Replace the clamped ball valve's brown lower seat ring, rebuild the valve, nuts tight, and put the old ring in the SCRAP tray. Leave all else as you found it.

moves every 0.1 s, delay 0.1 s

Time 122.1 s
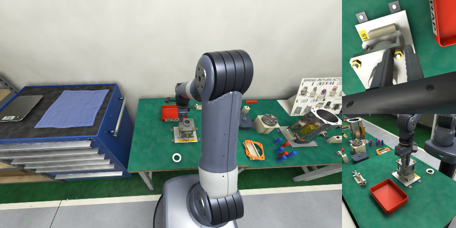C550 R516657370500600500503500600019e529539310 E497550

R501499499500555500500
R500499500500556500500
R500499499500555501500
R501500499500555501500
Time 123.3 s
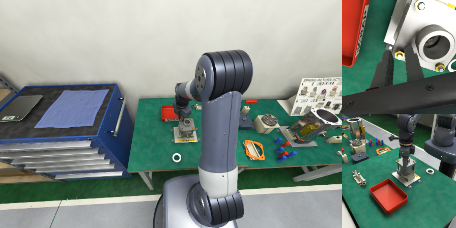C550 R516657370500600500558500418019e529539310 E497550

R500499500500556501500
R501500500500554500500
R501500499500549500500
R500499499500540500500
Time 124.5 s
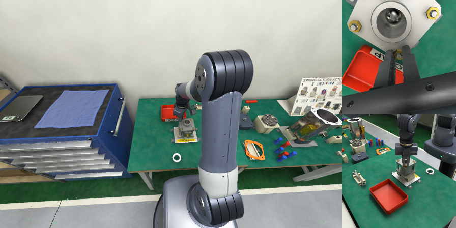C550 R516657370500600500444500417013e529538310 E497550

R501499500500477500497
R501499500500456500497
R500499500500446500497
R500499500500445500506
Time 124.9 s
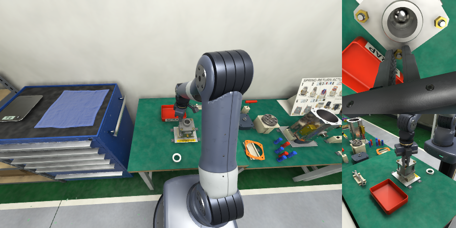C550 R516657370500600500475500403013e529539310 E497550

R501499500500445500500
R501499500500445500500
R501499500500444499500
R501499500500444499500
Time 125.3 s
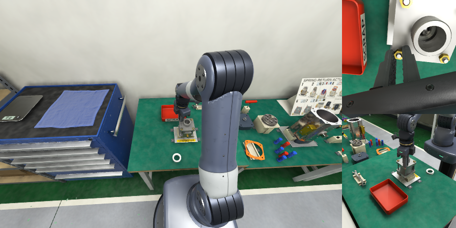C550 R516657370499600500554500416012e530539310 E497550

R500499500500445500500
R500499500500445500500
R500499500500445500500
R500499500500444500500
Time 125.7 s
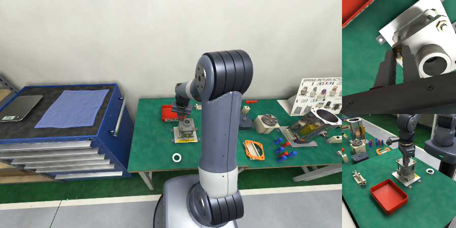C550 R516657370500600500599500484012e529539310 E497550

R500499500500445500500
R500499500500445500500
R500499500501444500500
R500499500501444500500
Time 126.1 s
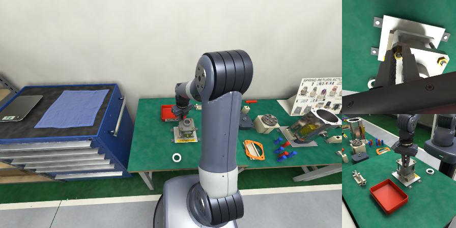C550 R516657370500600499579500562012e529539310 E497550

R500499500500445500500
R500499500500444500500
R500499500500445500500
R500499500500445500500
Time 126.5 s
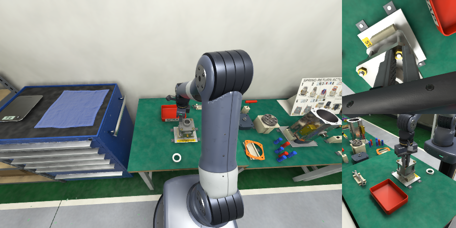C550 R516657370500600500506500600012e529539310 E497550

R500498500500445500500
R500498500501444500500
R500498500501444500500
R500497500500446500500
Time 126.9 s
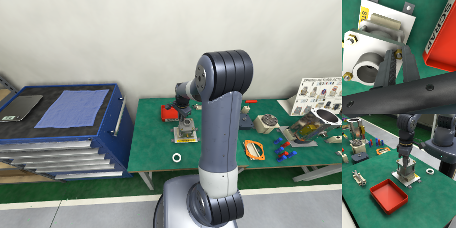C550 R516657370500600500431500572012e529539310 E497550

R500497500500455500500
R500496500500466500500
R500496500501481500500
hold
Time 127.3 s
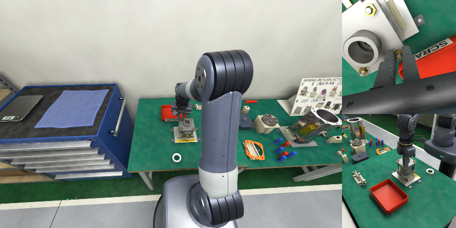C550 R516657370500600499401500513012e529539310 E497550

hold
R501499499500500500500
hold
hold
hold
R500499499500500500510
R500499499500500500507
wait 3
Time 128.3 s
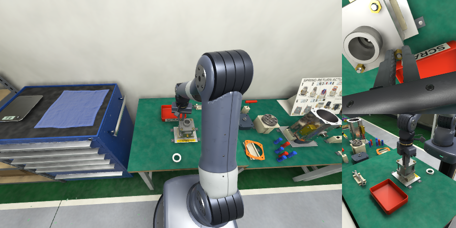C550 R516657370500600500400500507012e529538310 E497550

hold
R501500499500502500500
R501499500500519501500
R501497500500541501500
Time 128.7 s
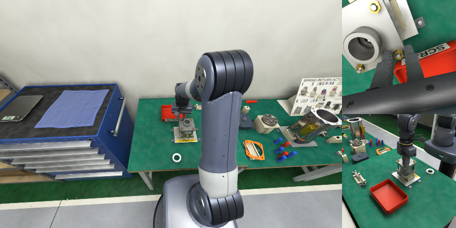C550 R516656370500600500400500508019e529538310 E497550

R501497500500552500500
R500499499500555500500
R500500499500556500500
R501500499500556500500
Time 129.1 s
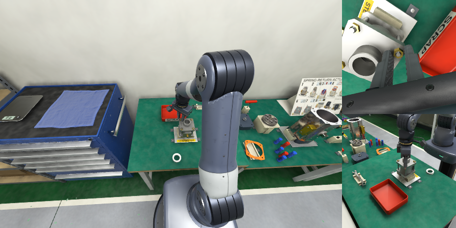C550 R516656370500600500429500570019e529538310 E497550

R501500499500556500500
R501500499500555500500
R500499499500555500500
R500499499500556500500
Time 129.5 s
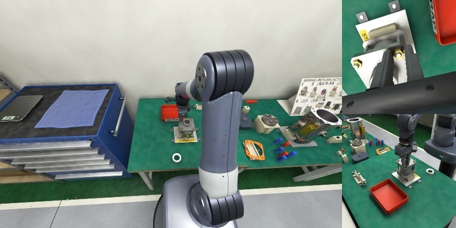C550 R516656370500600500505500600019e529538310 E497550

R501499500501555501500
R501500500501555501500
R501500499500556500500
R500500499500555500500
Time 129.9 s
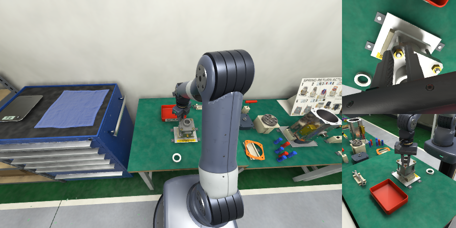C550 R516656370500600500577500564019e530538309 E497550

R500499500500555501500
R501499499500555501500
R501500499500556500500
R500500499500555500500
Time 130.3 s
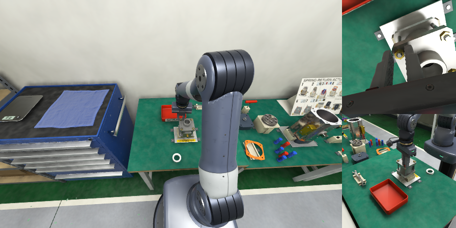C550 R516656370500600500599500485019e530538310 E497550

R500500500500556500500
R501499500500556501500
R501499499500555501500
R501500499500555500500
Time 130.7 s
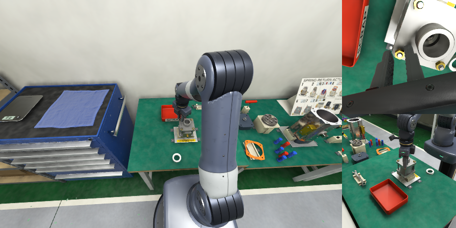C550 R516656370500600500556500417019e529538310 E497550

R500500499500556500500
R500500499500555500500
R501499499500547500500
R501500499501536500500
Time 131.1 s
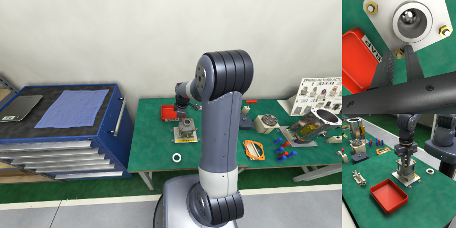C550 R516656370500600500476499403019e529538310 E497550

R501500500501522500500
R500499500
hold
R500499499500500500490
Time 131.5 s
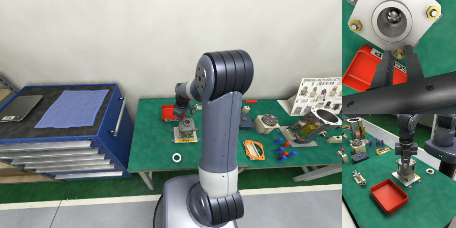C550 R516656370500600500444500417019e529538310 E497550

hold
hold
hold
R501500499500498500500
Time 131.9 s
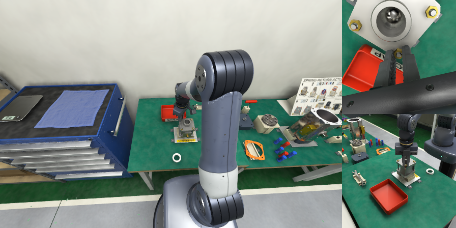C550 R516656370500600500444500417013e529538310 E497550

R501500499500481500497
R501500499500459500497
R501499499500448500497
R501499500500445500506
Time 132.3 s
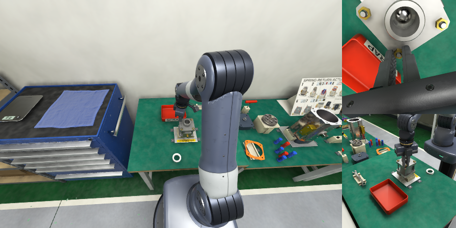C550 R516656370500600500480500402013e529538310 E497550

R501499500500444500500
R501499500500444500500
R501500500500444499500
R501500500500445499500
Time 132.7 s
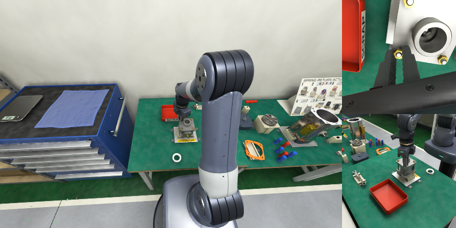C550 R516656370500600500559500420012e530538310 E497550

R501500500500444500500
R501500500500445500500
R501500501500445500500
R500500501500444500500
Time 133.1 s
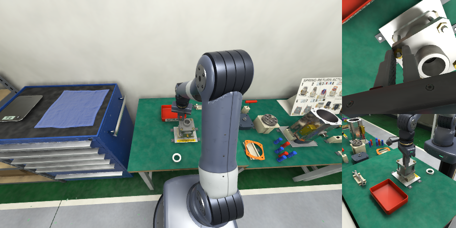C550 R513658368500600499599500489012e526540309 E497550

R500499501501444500500
R500499501501445500500
R500499501500445500500
R500499500500445500500
